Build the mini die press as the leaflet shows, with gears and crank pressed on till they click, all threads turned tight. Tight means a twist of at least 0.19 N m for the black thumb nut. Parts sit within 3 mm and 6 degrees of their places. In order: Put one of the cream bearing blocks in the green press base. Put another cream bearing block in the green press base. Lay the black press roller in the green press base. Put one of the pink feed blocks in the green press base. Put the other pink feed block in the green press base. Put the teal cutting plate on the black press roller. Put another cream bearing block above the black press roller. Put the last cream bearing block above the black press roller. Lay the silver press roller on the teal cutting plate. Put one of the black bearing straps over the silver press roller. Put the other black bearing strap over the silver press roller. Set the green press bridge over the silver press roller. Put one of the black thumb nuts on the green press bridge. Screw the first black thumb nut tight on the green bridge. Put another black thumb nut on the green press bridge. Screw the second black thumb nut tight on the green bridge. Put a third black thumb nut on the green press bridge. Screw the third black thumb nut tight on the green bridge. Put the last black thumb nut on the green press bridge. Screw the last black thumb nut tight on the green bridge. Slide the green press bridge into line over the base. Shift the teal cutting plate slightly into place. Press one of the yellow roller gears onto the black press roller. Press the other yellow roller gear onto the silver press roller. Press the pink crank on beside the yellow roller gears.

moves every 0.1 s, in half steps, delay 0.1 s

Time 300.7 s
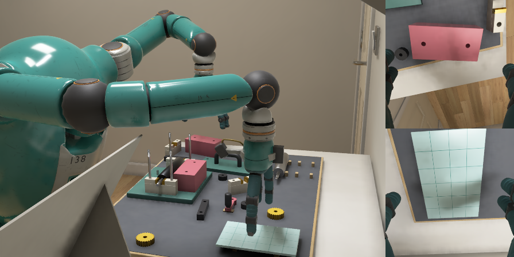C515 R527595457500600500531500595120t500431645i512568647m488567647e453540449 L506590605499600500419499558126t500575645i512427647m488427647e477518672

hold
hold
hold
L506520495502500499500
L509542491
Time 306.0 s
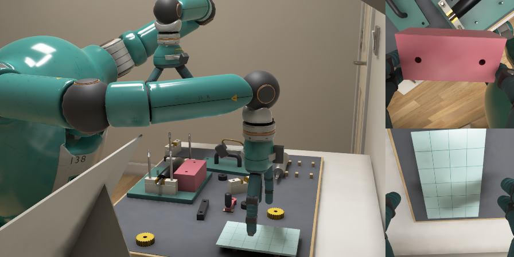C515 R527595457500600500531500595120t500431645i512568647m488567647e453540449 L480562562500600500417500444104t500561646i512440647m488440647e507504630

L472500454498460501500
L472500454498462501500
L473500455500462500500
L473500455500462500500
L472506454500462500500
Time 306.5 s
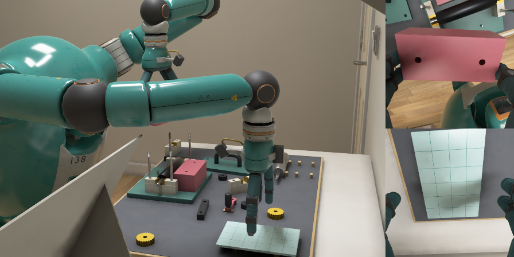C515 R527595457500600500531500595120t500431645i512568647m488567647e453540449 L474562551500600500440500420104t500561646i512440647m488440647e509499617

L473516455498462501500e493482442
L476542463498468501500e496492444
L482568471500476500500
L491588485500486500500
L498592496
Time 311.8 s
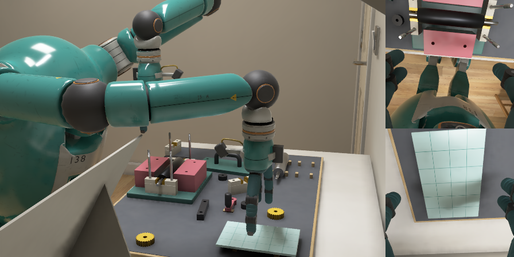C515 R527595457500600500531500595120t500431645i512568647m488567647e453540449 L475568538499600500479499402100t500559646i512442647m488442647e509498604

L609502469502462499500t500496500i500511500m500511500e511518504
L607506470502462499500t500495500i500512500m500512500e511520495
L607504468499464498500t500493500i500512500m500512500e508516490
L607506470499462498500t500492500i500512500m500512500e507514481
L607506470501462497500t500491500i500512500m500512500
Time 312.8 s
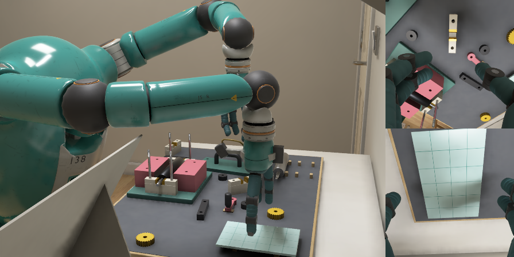C515 R527595457500600500531500595120t500431645i512568647m488567647e453540449 L525580523499600501538501408047t500536645i512472647m488472647e515512596

L500578500t500495499i500507499m500507499
L498554501t500497500i500501500m500501500e506520493
L500526500t500493499i500505499m500505499e499504498
Lt500483496i500511497m500511497
Lt500498500i500500499m500499500
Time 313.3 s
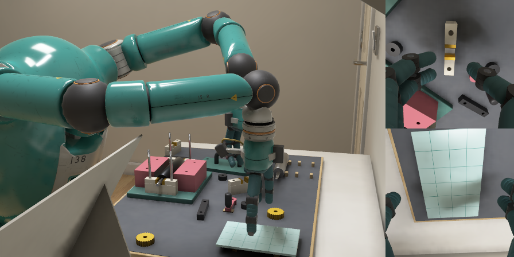C515 R527595457500600500531500595120t500431645i512568647m488567647e453540449 L525596523500600500538501408032t500527645i512477646m488477646e517517595

Lt500504501i500495501m500495501
Li500492502m500492502
R502510499
R502528499
R503542501
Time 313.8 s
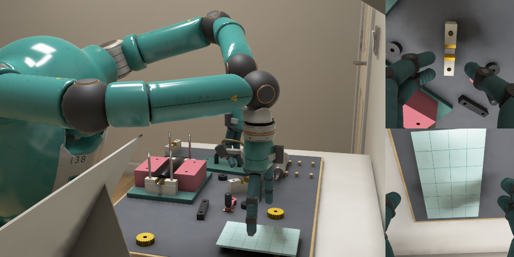C515 R527597457500600500531500595120t500431645i512568647m488567647e453541449 L525595523500600500538500408036t500527645i512474647m488474647e517517595

R503546501
R501542502
R500540500500498500500e500514500
R497538493
R498522490
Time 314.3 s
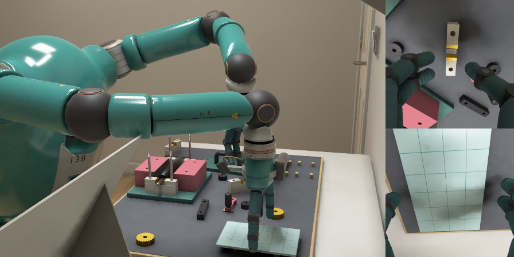C515 R528605459500600499530501595120t500431645i512568647m488567647e453545450 L525595524500600500538500408036t500527645i512474647m488474647e517517595

hold
hold
Rt500509500i500492500m500492500
Rt500513500i500488500m500488500
Rt500512500i500488500m500488500
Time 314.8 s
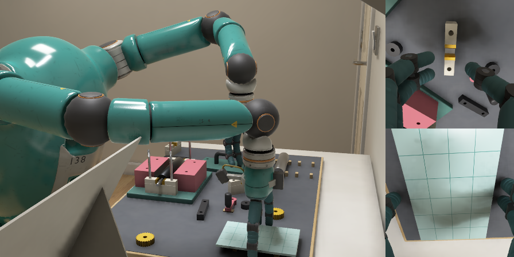C515 R527608457500600500530500595116t500433645i512566647m488566647e453546450 L525595523500600500538500408036t500527645i512474647m488474647e517517595

Rt500501501i500498501m500498501
Rt500517502i500487502m500487502
Rt500537498i500471500m500472500
Rt500551490i500460496m500460496
Ri500460496m500460496
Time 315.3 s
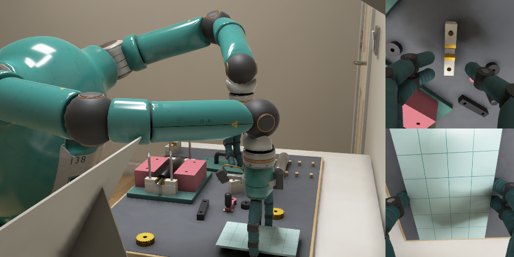C515 R527608457500600500530500595094t500444647i512555648m488555648e453546450 L525595523500600500538500408036t500527645i512474647m488474647e517517595

Rt500551488i500458494m500458494
Rt500547490i500461495m500461495
Rt500541493i500466497m500466497
Rt500534496i500472498m500472498
Rt500528498i500478499m500478499
R500488500t500520500i500484500m500484500 L497496508
R500462500t500513501i500490501m500490501 L493486528
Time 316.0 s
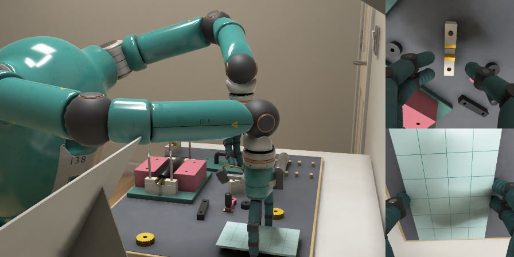C515 R527608457500600500530500595094t500444646i512555647m488555647e453546450 L525595523500600500538500408036t500527645i512474647m488474647e517517595

R501432502t500506500i500495500m500495500 L487476552
R499408503t500505500i500496500m500496500 L483466574
R496394506t500509501i500493501m500493501 L480460586
R490392516t500516501i500488501m500488501e496442502 L479458589
R477410537t500521501i500484501m500484501e491450495 L479460589501498502500
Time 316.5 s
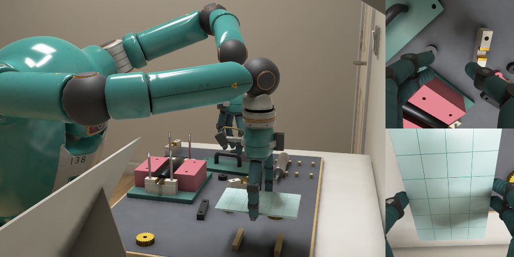C515 R526584459500600500530500595095t500443646i512555647m488555647e453534450 L521586543500600500538500408036t500527645i512474647m488474647e514511616

R462442566t500524500i500482500m500482500e482470484 L478460590
R450470587t500525499i500481500m500481500e483486482 L478460592
R443480595t500526499i500479500m500479500e487488486 L478458592
R443486597t500525499i500480500m500480500 L479458589
R443488597t500524499i500481500m500481500 L478458590
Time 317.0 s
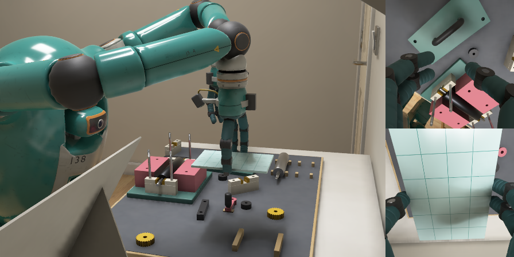C515 R515574478501600499530501595094t500444646i512555647m488555647e449529446 L516576565500600500539500408036t500527645i512474647m488474647e507508636

R443488597t500522500i500483500m500483500 L479460589
R443486597t500520500i500484500m500484500 L481460584
R443488597t500519500i500485500m500485500 L483466572
R443488597503500501500t500518500i500486500m500486500e516482526 L487476552
R443488597t500516500i500487500m500487500 L493486532
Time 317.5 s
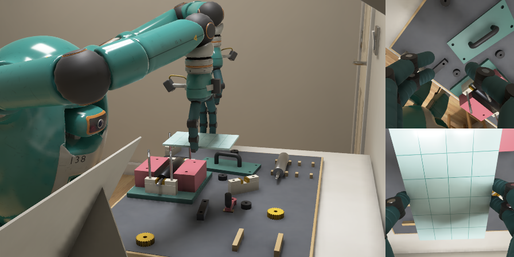C515 R500571504501600499530501595094t500444646i512555647m488555647e451527449 L510566586500600500539500408036t500527645i512474647m488474647e493511657

R443486597t500515501i500488501m500488501 L498494514
R443488597501500502500t500514501i500489501m500489501
R443492595t500512501i500491501m500490501
R453514579m500491501
R472554548t500514501i500490501m500490501
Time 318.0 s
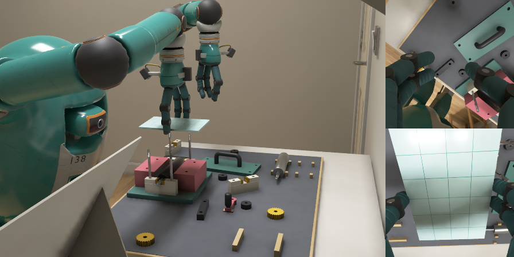C515 R484569530501600499530501595095t500443646i512555647m488555647e457523460 L510565589500600501539501408036t500527645i512474647m488474647e490512661

R489578518t500516501i500488501m500488501
R497574503t500518500i500486500m500486500e505538497
R500560500t500519500i500485500m500485500e503528497
R500548500
R500534500t500517500i500486501m500486501
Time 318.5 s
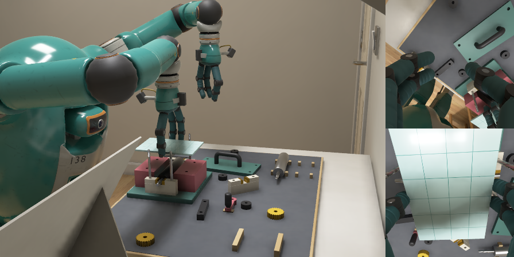C515 R482586534500600499530500595094t500443646i512555646m488555647e461531463 L510565589500600501539501408036t500527645i512474647m488474647e490513661

R500516500t500516501i500488501m500488501
Rt500514501i500489501m500489501
L500500500
hold
R500504500t500515501i500488501m500488501
R501518502
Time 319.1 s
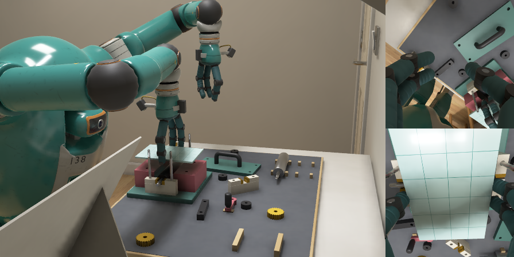C515 R482589534500600500530500595095t500443646i512555647m488555647e461533463 L510565589500600501539501408036t500527645i512474647m488474647e490513661

R502528504497500499500
R502528504t500516500
R501520502t500517500
Rm500487500
hold
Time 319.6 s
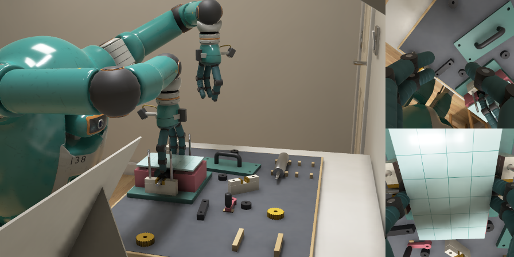C515 R482595535501600498530501595095t500444646i512555647m488555647e462537464 L510565589500600501539501408036t500527645i512474647m488474647e491513661

Ri500486500
hold
R500500500t500509501i500493501m500493501
Rt500501500i500500501m500499500
Rt500499500i500502500m500502500
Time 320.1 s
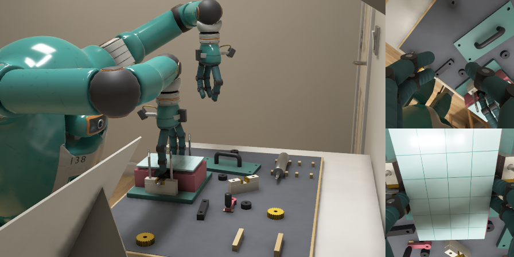C515 R482595535501600498530501595096t500442646i512556647m488556647e462537464 L510565589500600501539501408036t500527645i512474647m488474647e491513661

Rt500498500i500503500m500503500
Rt500497500i500504500m500504500
Rt500494500i500506500m500506500
hold
Rt500497500
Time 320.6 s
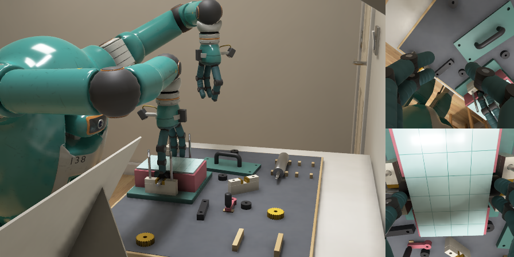C515 R482595535501600499530501595109t500436646i512562647m488562647e462537464 L510565589500600501539501408036t500527645i512474647m488474647e491513661

hold
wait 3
R500476500 L505510478
R500450500 L510520456
R500434500 L515530433e542476443
R499426498 L519538418e551478428
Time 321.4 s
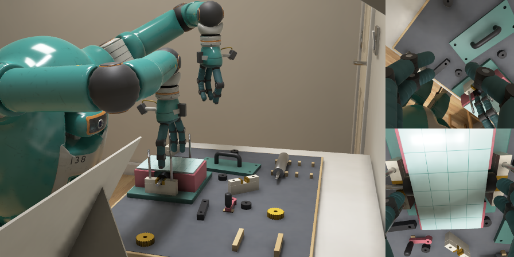C515 R482588535501600498530501595110t500436646i512563647m488563647e461532464 L511568583500600501539501408036t500527645i512474647m488474647e496510653

R499422487 L521540411e553484418
R496426473 L521542411
R492444444 L522542410
R489462419e456484434 L522542408
R488478402e443490420 L522542408
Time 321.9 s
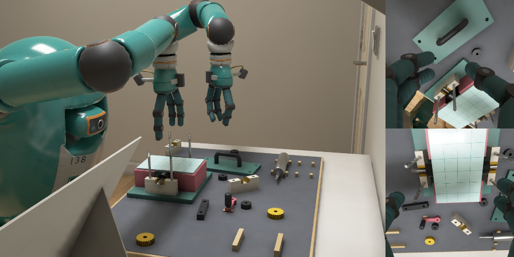C515 R481571526501600499530501595110t500436646i512563647m488563647e455523455 L517579559499600501539501408036t500527645i512474647m488474647e510508629

R486486398 L520540409
R485492397501500502500 L521542411
R486490398 L521540411
R485490397 L520540416
R486490398 L518536424
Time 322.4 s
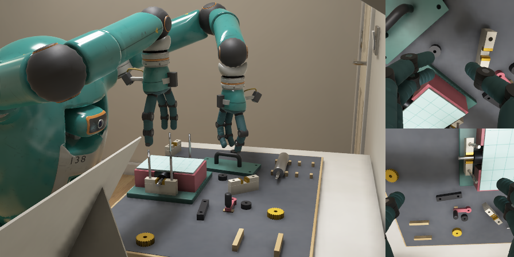C515 R477567501501600500530500595110t500436646i512563647m488563647e440524439 L522589537499600501539501408036t500527645i512474647m488474647e516512609

R486490403 L514526439
R488490411 L509518458
R491492429e445494472 L506510480
R495496452
R498498477
